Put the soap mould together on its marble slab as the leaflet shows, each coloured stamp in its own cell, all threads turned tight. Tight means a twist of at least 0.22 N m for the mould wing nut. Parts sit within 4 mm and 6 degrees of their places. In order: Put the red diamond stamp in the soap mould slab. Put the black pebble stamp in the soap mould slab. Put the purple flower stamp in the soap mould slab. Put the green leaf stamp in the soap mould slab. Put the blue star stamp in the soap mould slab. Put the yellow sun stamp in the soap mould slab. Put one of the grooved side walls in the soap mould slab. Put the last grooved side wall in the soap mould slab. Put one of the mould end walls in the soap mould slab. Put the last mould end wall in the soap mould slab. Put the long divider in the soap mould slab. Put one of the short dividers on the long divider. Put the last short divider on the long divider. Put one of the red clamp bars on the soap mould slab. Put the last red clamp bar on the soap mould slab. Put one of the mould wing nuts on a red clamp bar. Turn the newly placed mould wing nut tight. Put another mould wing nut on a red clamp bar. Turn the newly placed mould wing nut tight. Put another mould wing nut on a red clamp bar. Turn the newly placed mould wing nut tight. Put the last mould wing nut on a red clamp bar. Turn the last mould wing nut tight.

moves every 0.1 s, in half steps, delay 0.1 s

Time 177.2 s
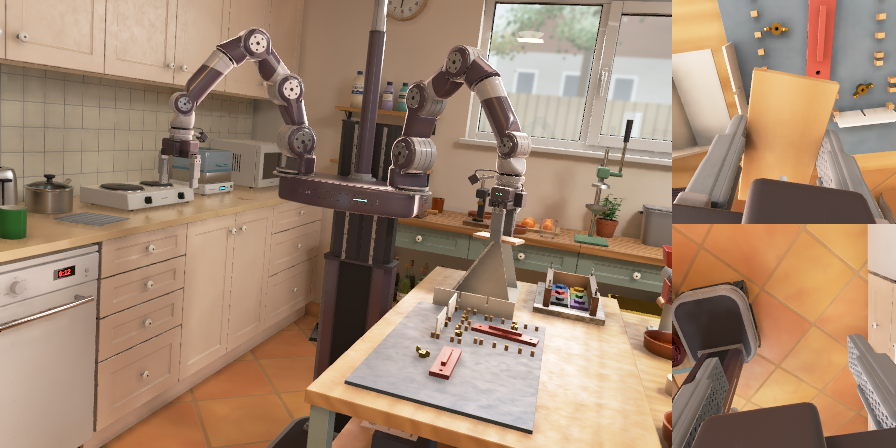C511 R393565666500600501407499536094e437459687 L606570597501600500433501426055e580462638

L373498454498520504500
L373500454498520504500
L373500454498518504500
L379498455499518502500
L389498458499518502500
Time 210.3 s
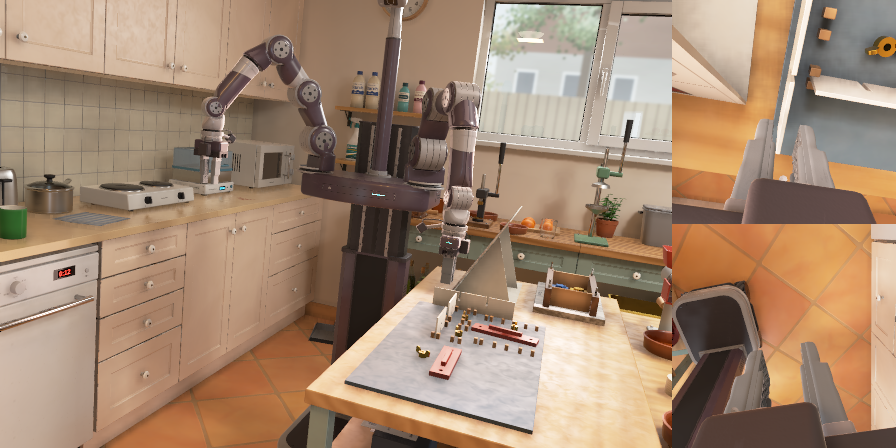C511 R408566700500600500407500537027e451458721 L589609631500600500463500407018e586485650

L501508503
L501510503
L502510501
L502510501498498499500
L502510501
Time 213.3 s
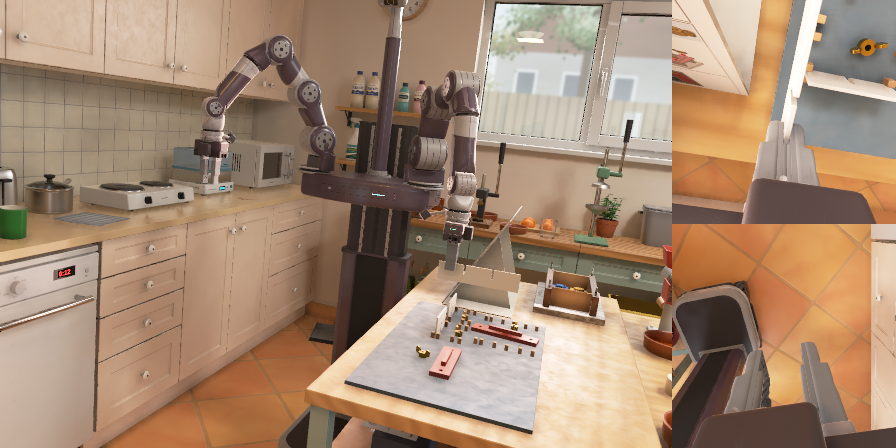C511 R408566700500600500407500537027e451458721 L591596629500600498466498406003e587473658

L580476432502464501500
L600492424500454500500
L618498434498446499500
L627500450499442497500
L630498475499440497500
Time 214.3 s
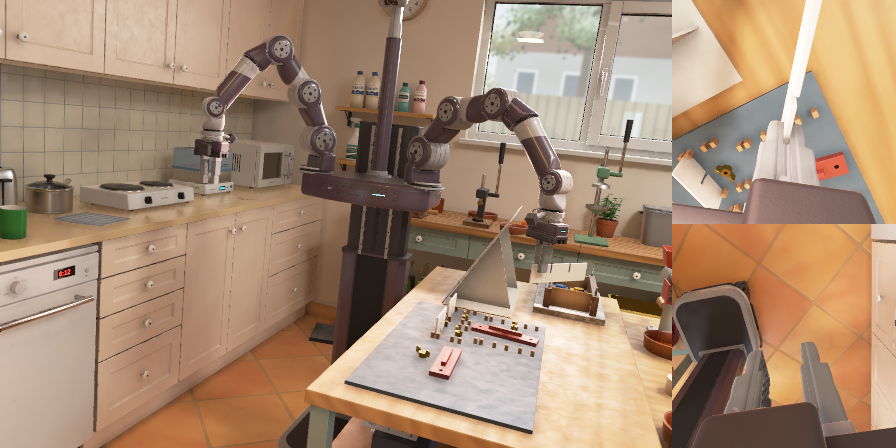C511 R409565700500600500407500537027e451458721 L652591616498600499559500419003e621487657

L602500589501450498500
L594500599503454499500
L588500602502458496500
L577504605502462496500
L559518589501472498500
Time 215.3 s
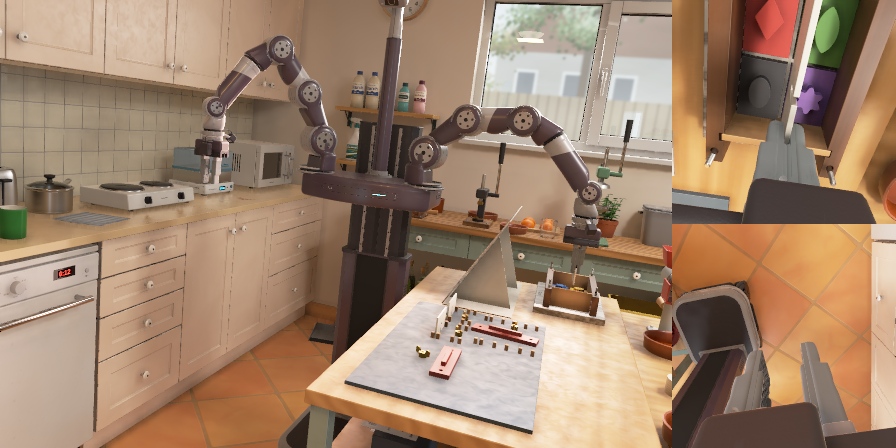C511 R409565700500600500407500537027e451458721 L686600652499600499593500464003e640495675

L496498503
hold
hold
L498500499
L496502498
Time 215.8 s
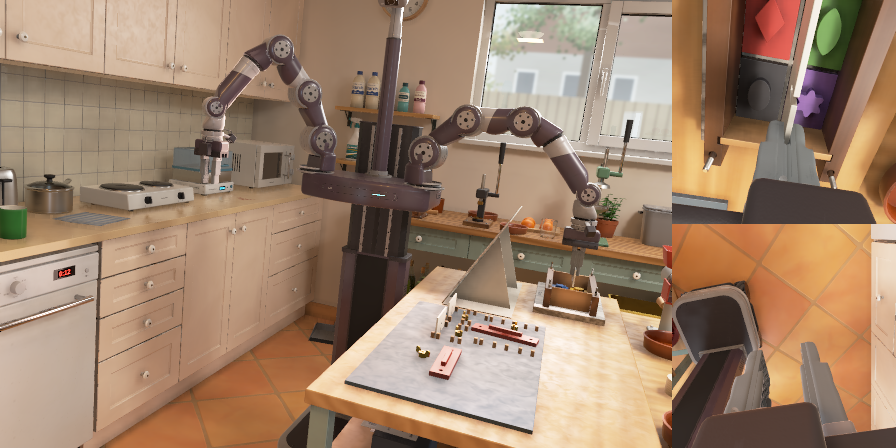C511 R409565700500600500407500537027e451458721 L686600652500600499593500464003e639495675

L496504500
L497506501
L499506502
L499508502
L499508502
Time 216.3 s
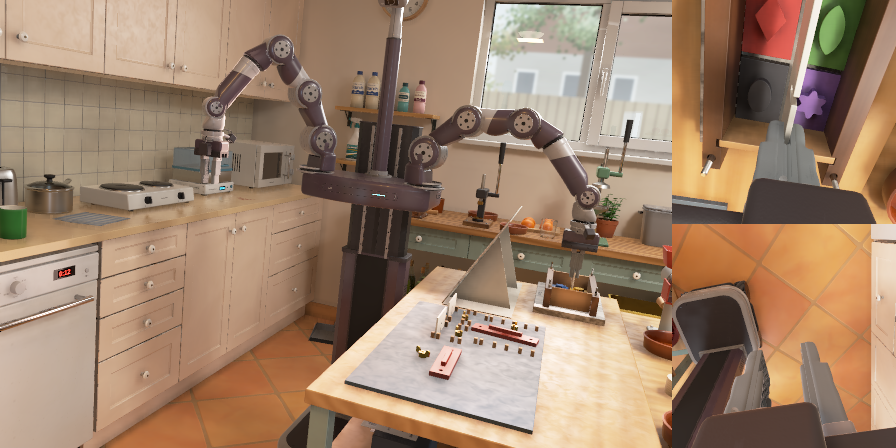C511 R409565700500600500407500537027e451458721 L685602652500600499593500464003e640497674

L499508502
L499508502
L499510502
L500508500
L500508500
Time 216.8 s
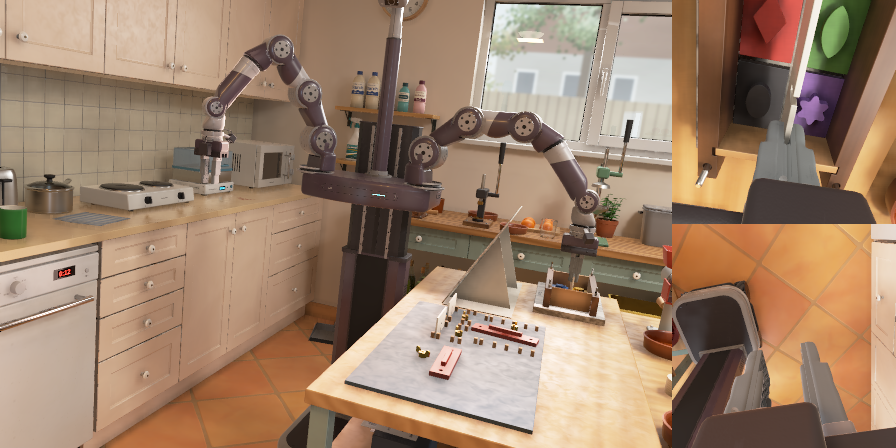C511 R409565700500600500407500537027e451458721 L686605652500600499593500464003e641499674

L497508501
L497508501
L499508502
L499508502
L499508502
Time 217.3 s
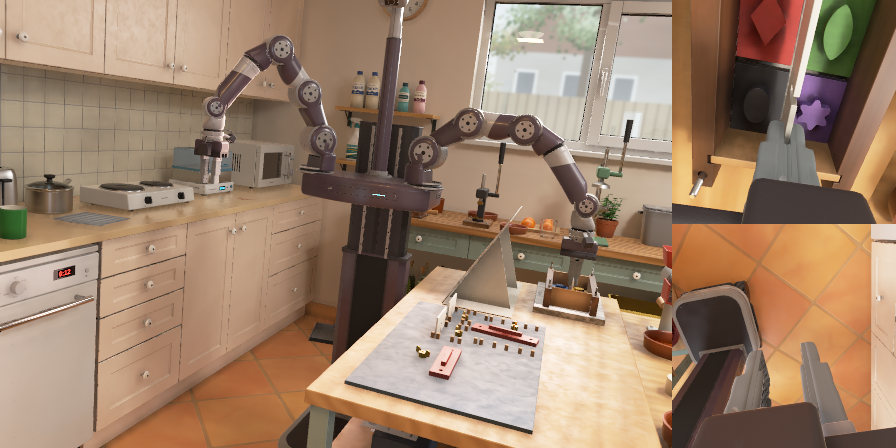C511 R409565700500600500407500537027e451458721 L685608652500600499593500464003e641501673

L497508501
L497508501
L499510502
L499510502
L499508502
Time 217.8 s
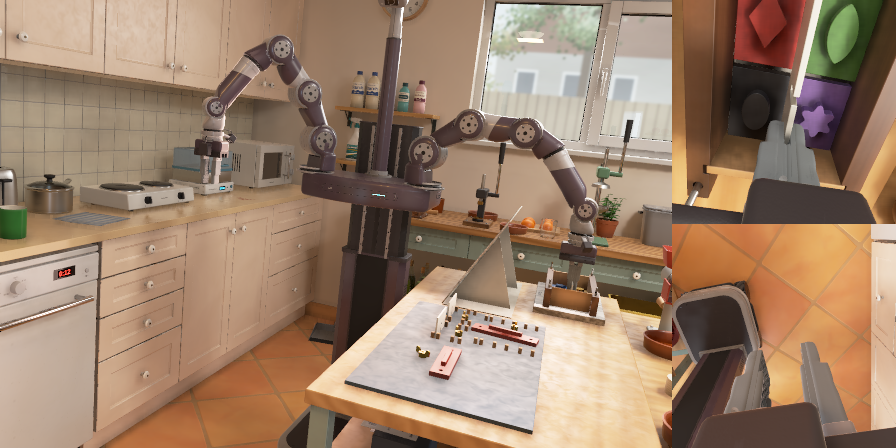C511 R409565700500600500407500537027e451458721 L685612652500600499593500464003e642503673

L497508501
L497508501
L499504502
L499502502
hold
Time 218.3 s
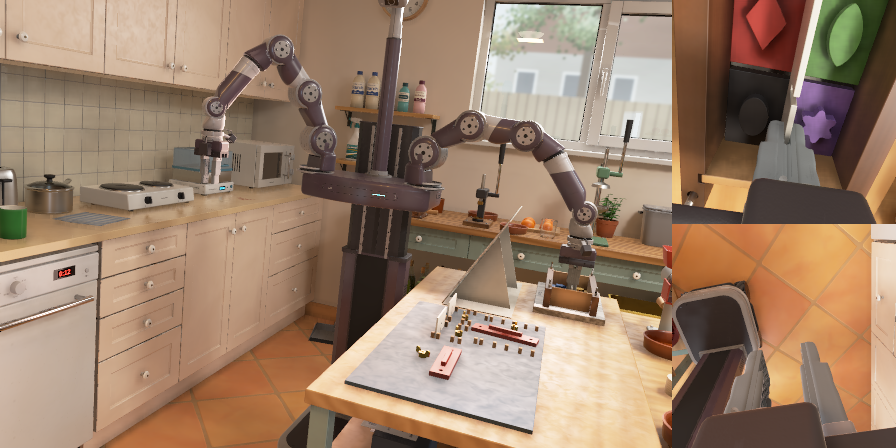C511 R409565700500600500407500537027e451458721 L685614652500600499593500464003e642505673

L499500502
L502498501
hold
hold
L500498500
L500500500
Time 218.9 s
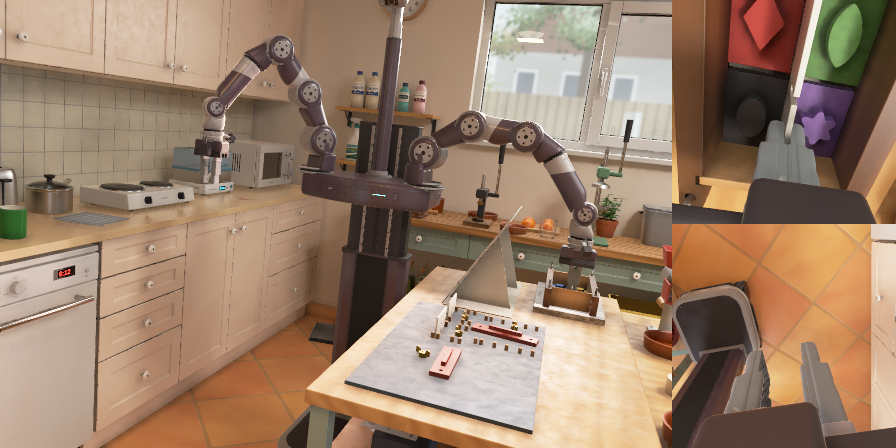C511 R409565700500600500407500537027e451458721 L686614652500600499593500464003e642505673

L497502501
L497504501
L496504503
hold
L497502501500502500500
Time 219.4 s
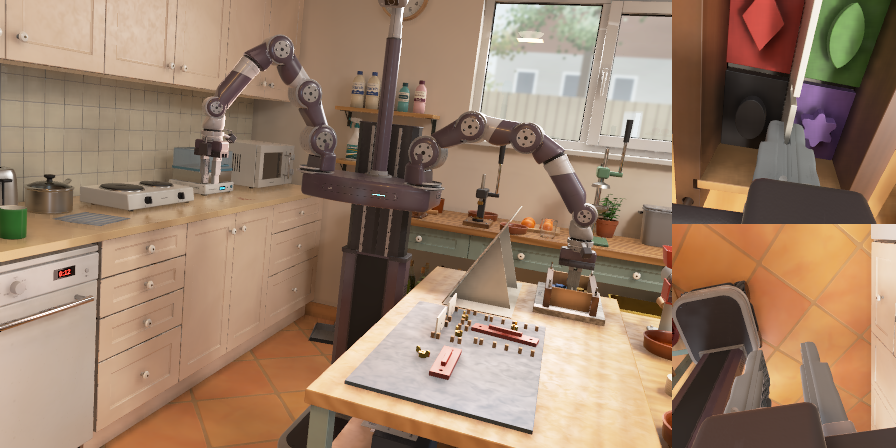C511 R409565700500600500407500537027e451458721 L685615652500600499593500464003e642506673

L499502502
hold
L500498500
hold
hold
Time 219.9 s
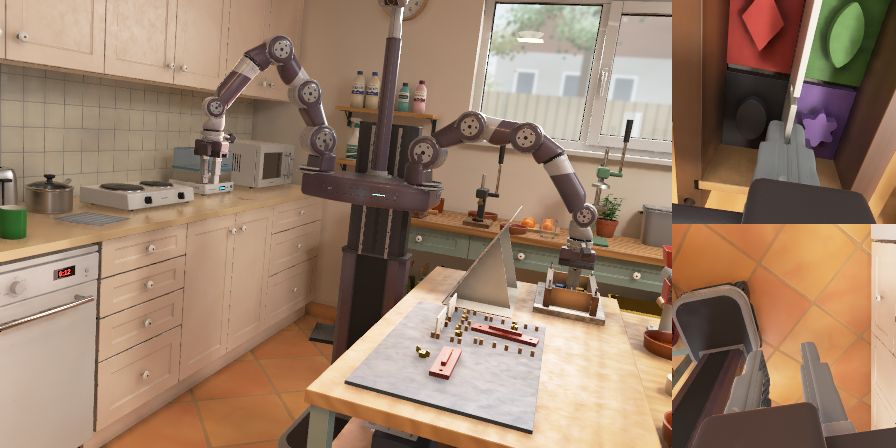C511 R409565700500600500407500537027e451458721 L686615652500600500593500463003e642506673

hold
L499498502500500500510
hold
hold
L497490501
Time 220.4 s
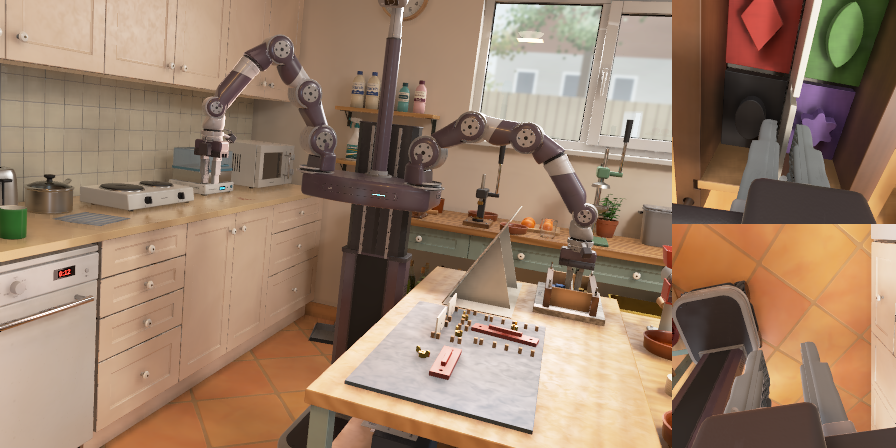C511 R409565700500600500407500537027e451458721 L686615652500600500593500463013e643506673

L496476503
L496454500
L491434495
L475436480
L452452458500500500505
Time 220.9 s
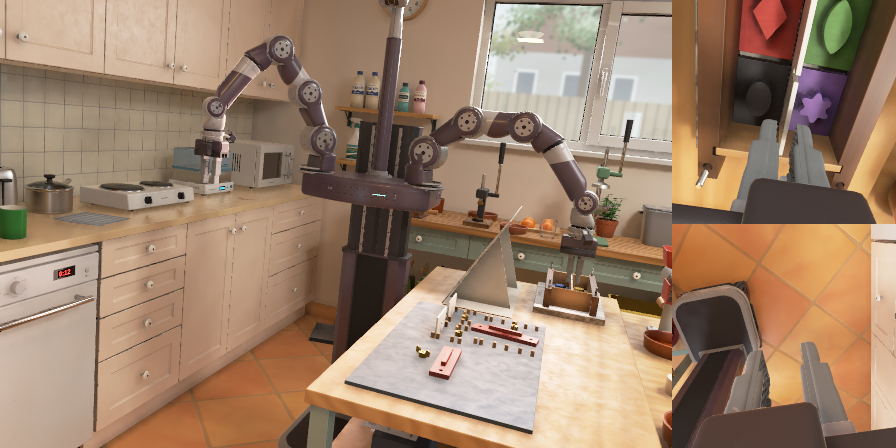C511 R409565700500600500407500537027e451458721 L683603650500600499593500463013e638496673

L432472436
L413488421
L402496415
L400498416
L398500420
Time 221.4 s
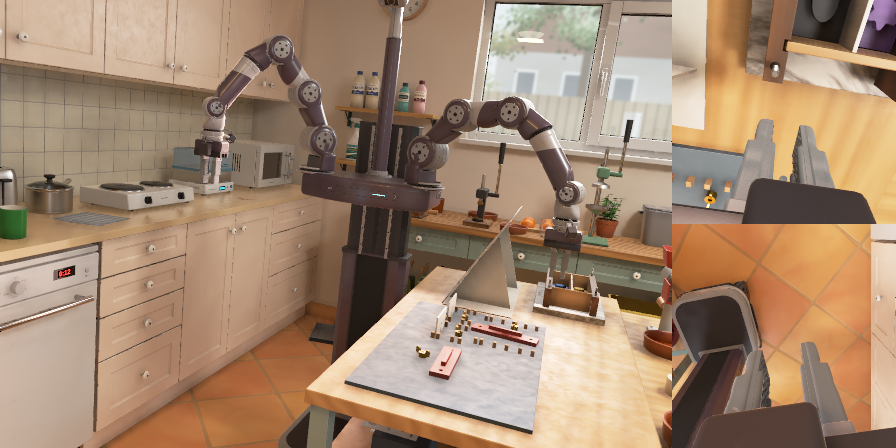C511 R409565700500600500407500537027e451458721 L660599629501600500593499463018e625489660

L397500422
L395498425
L393498429
L390500429
L388500433
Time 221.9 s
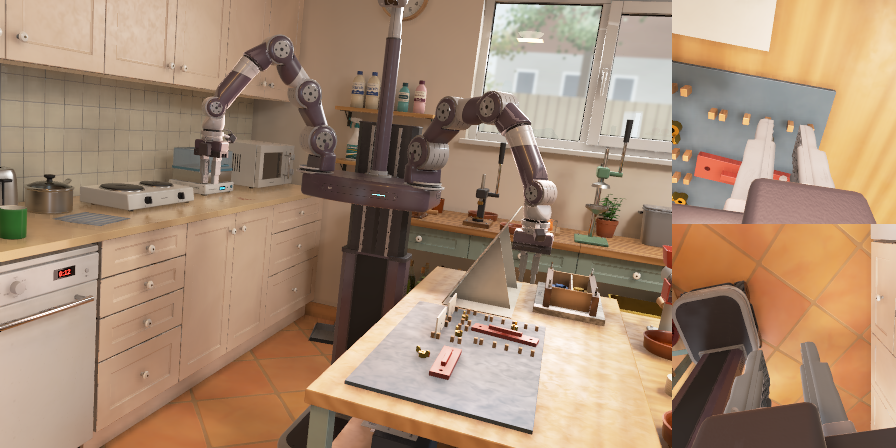C511 R409565700500600500407500537027e451458721 L634599610501600500593499463018e612488650

L387498436
L385498440
L384498446
L382498450
L383502455
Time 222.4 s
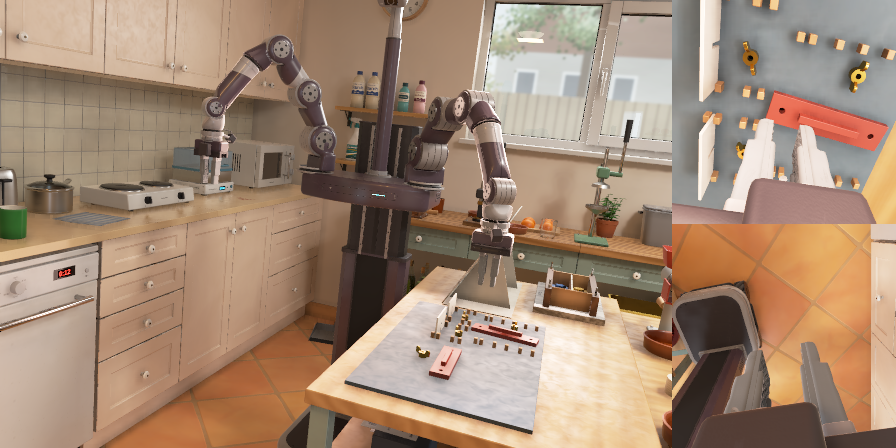C511 R409566700500600500407500537027e451458721 L603599593500600500593500463018e593490640

L389508461
L413520471
L442538485
L470542493
L490536497
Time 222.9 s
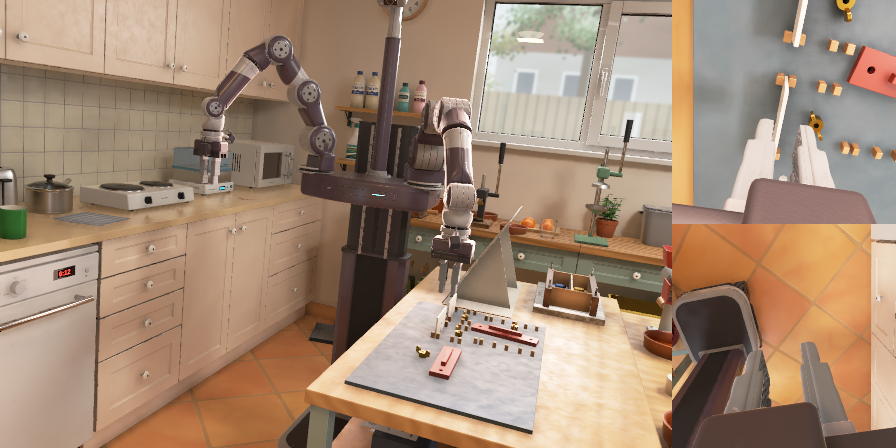C511 R408566700500600500407500537027e451458721 L579606584500600500593500463018e578499634

L500522500
hold
hold
L501506503
L504516502
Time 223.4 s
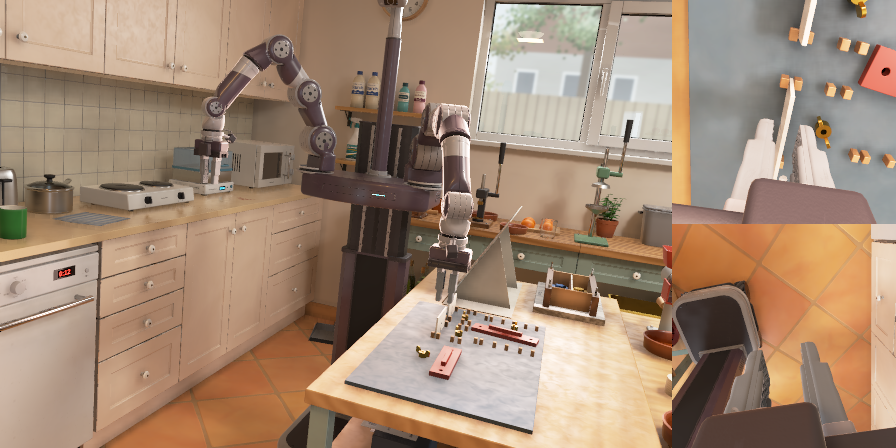C511 R408566700500600500407500537027e451458721 L579610584500600500593500463018e578501633

L506524501
L504530502
L502530501497500501500
L501526503
L501518503
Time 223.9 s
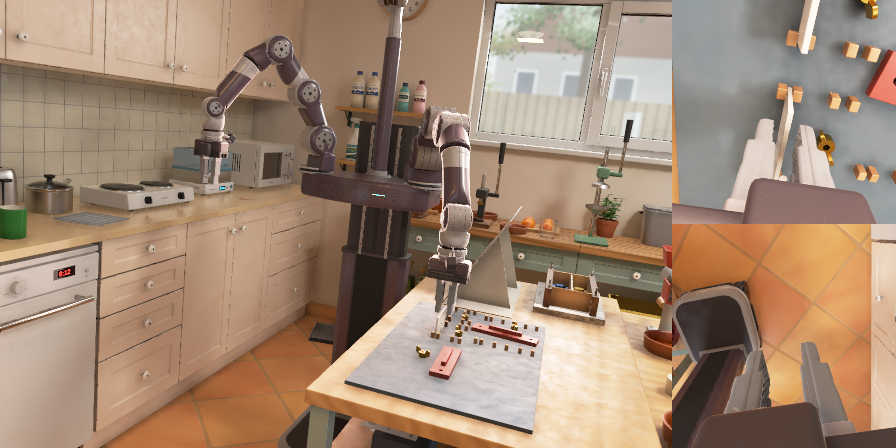C511 R408566700500600500407500537027e451458721 L579617584499600499593500463018e578507631

L501510503500500500500
L502504501
hold
hold
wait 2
L501498503500500500482
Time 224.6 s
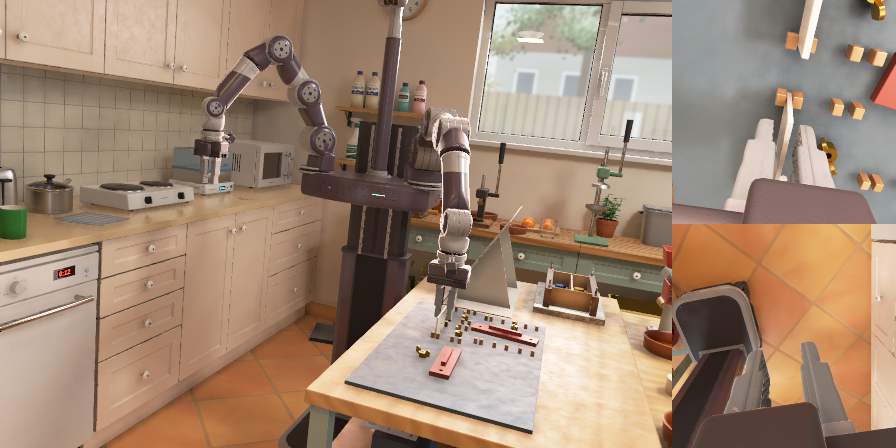C511 R408566700500600500407500537027e451458721 L579619584499600499593500463018e578509631

hold
hold
hold
L502496501
L502484501
L502468501
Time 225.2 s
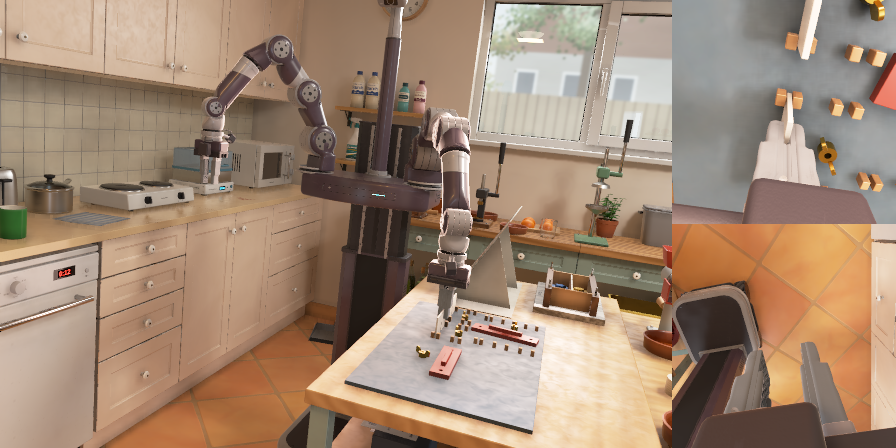C511 R408566700500600500407500537027e451458721 L580618584499600499593500463003e579508631

L501442503
L501422503
L503412504
L511412506502504501500
L535428512502510501500
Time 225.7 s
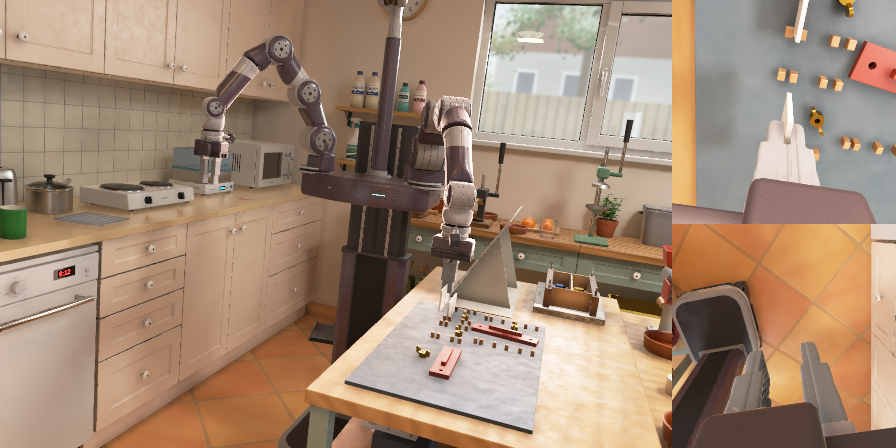C511 R408566700500600500407500537027e451458721 L580600584499600498593500463003e578496635

L563450518502518501500
L591474529502528501500
L612490538501536498500
L621498545501538498500
L622500552501540498500
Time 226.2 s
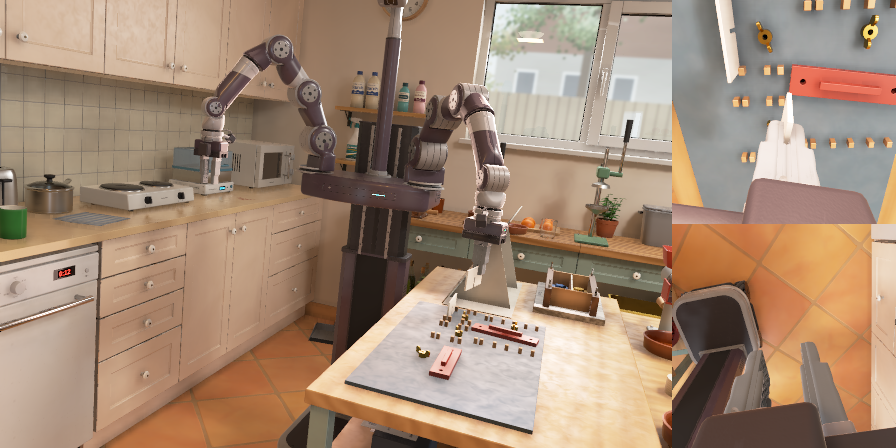C511 R409566700500600500407500537027e451458721 L605591593498600499579501439003e593485643

L618500559501540498500
L614498562501540498500
L612498565501538498500
L611498569501538498500
L609498572501538498500
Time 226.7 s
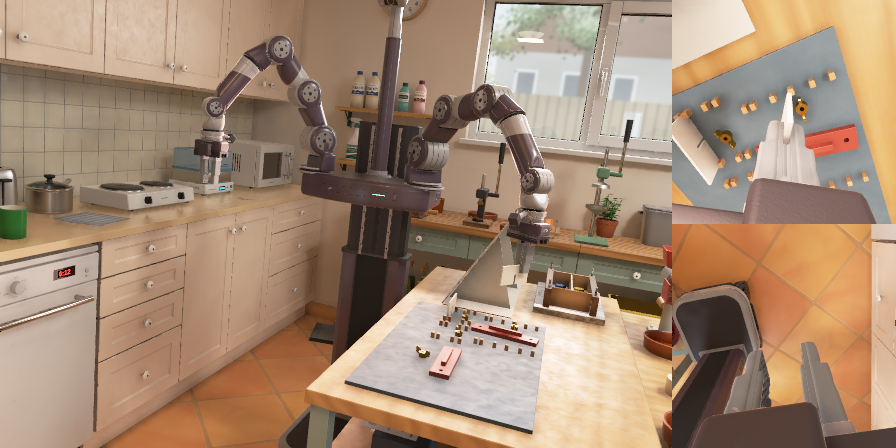C511 R409566700500600500407500537027e451458721 L637591609499600499551500414003e611484652

L606500578501538498500
L603500583501538498500
L600498584501538498500
L598498587501538498500
L596498591501538498500
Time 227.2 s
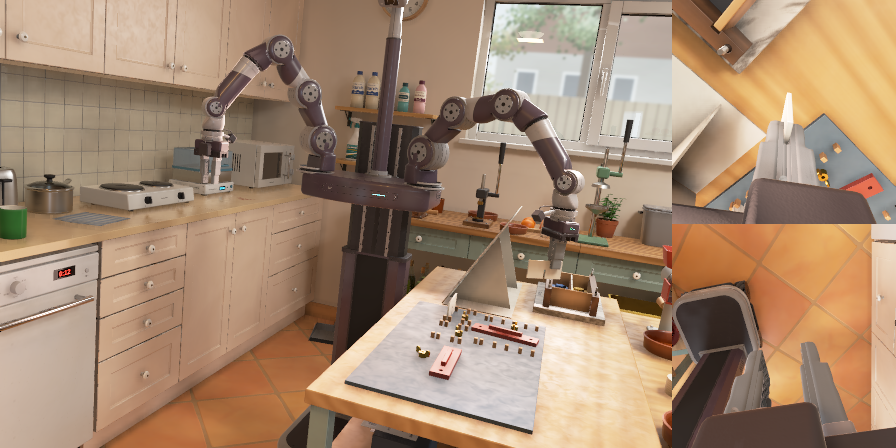C511 R409565700500600500407500537027e451458721 L665591631499600499517499402003e626485664

L592500595501536498500
L589500596501536498500
L586498597501536498500
L585498600501536498500
L579500602503534499500
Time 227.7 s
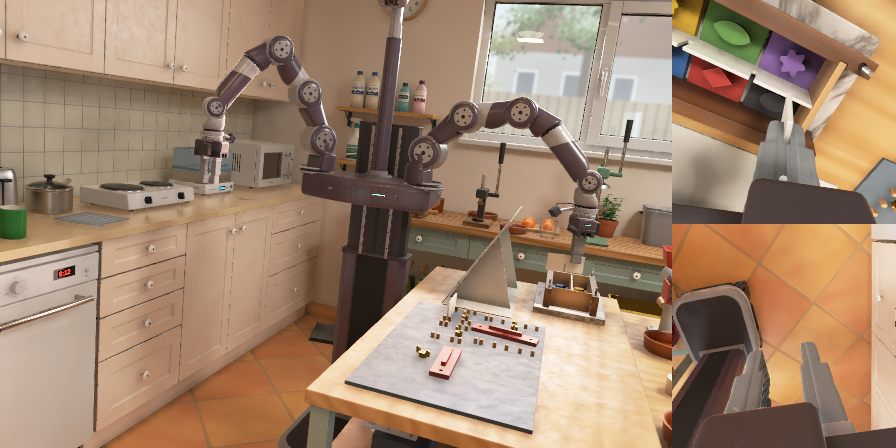C511 R409565700500600500407500537027e451458721 L689591658499600499483499401003e639490679

L570506597503530499500
L556520578501524498500
L537532554501518498500
L519534528
L506528510
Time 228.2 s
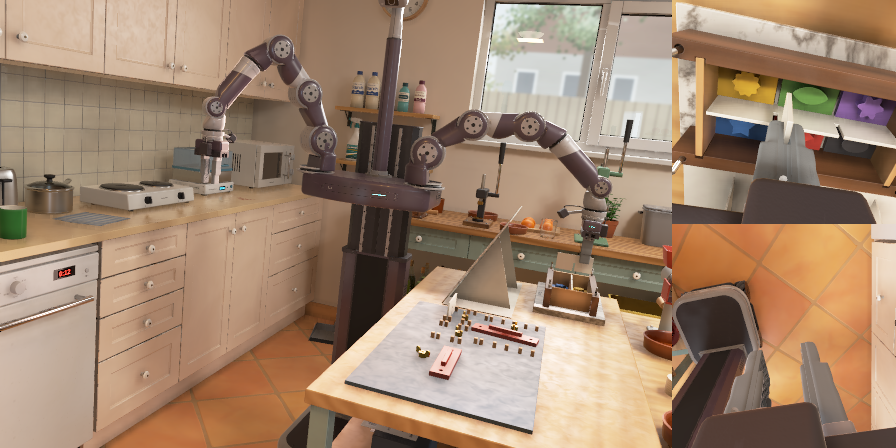C511 R409565700500600500407500537027e451458721 L702596675498600500464499407003e647498688

L499516502
hold
hold
hold
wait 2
L497500501498502499500
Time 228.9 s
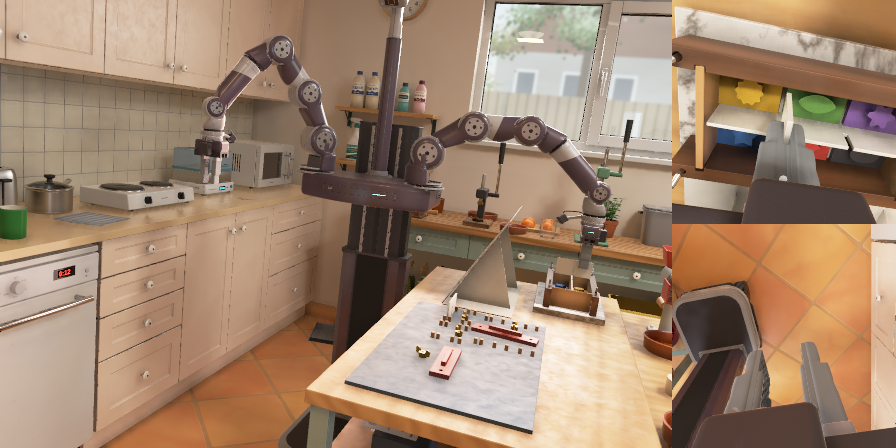C511 R409565700500600500407500537027e451458721 L702600676499600500464500407003e648501688

L497504501
L497506501
L498508499
L498510499
L499510502
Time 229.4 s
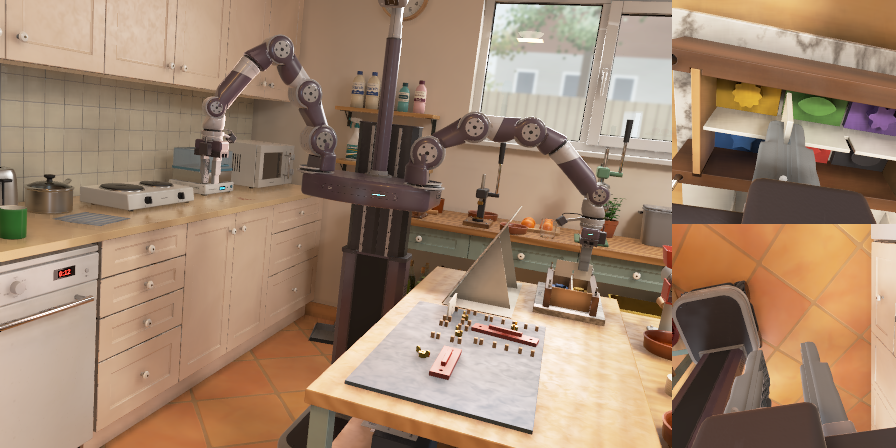C511 R409565700500600500407500537027e451458721 L702602676500600499463499407003e648502688

L499510502
L497508501
L497508501
L497510501
L500510500
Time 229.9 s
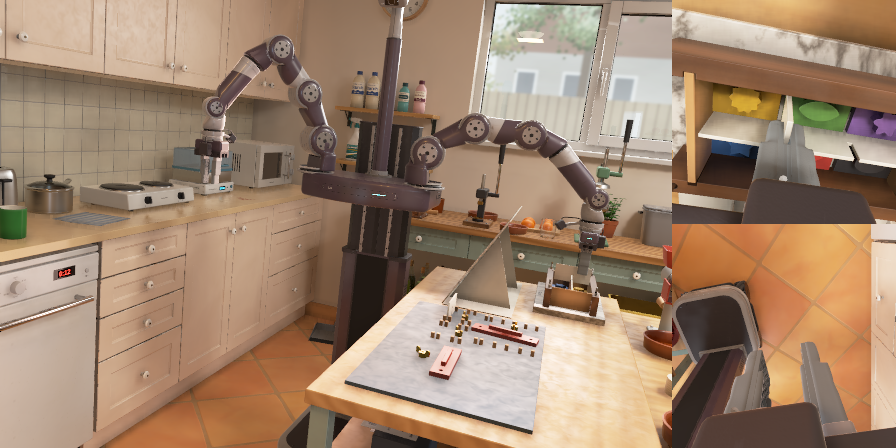C511 R409565700500600500407500537027e451458721 L702605676499600499463499407003e649504688

L500508500
L497508501
L497508501
L497506501
L500506500
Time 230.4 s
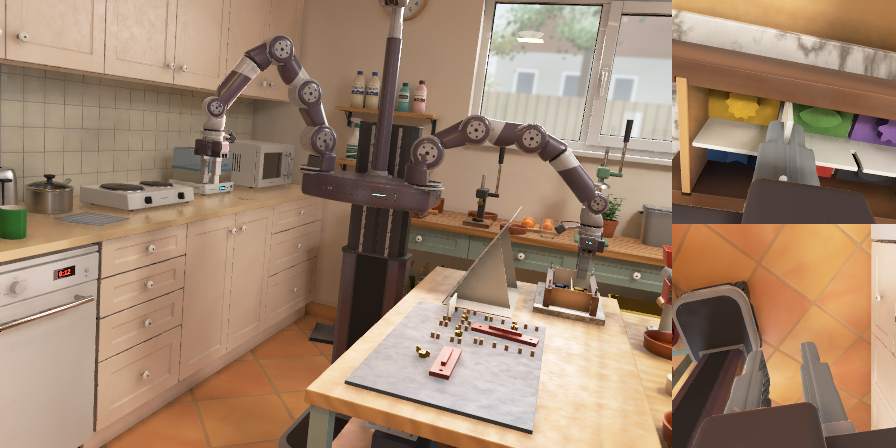C511 R409565700500600500407500537027e451458721 L702608676500600499463499407003e649506688

L500506500
L497506501
L497506501
L497508501
L499510502
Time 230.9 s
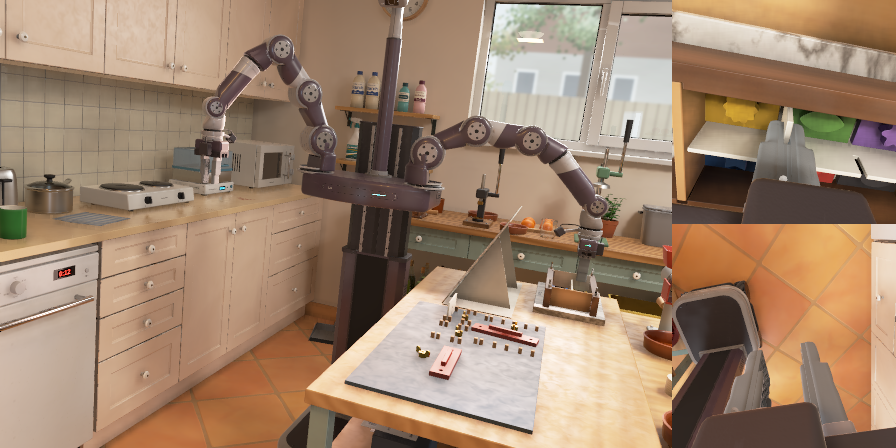C511 R409565700500600500407500537027e451458721 L702610676499600499463499407003e650508688

L499510502
L500508500
L500508500
L498506499
L497502501
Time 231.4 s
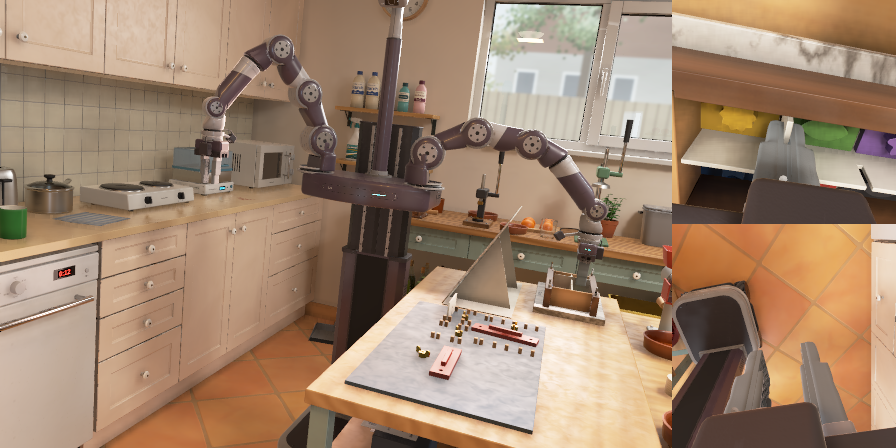C511 R409565700500600500407500537027e451458721 L702613676499600499463499407003e650510688

L499500502
hold
L499500502
L498498504
L498498504
